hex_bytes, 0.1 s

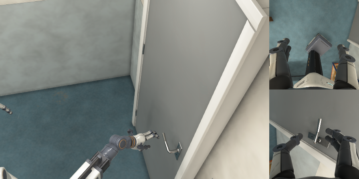R 176 1485 736, 73 60 34, 46 -79 40, 62, tips 0 -40 145, 12 39 147, -12 39 147. L -660 1458 866, 1 100 0, 99 -1 11, 126, tips 0 75 145, 12 -74 147, -12 -74 147. Camera 2541, 5 81 58, 100 -6 0

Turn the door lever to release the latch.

7E68218397A47AE8E48208008008008008008008008008007F77F97FD800800800000800800800800800800800800800
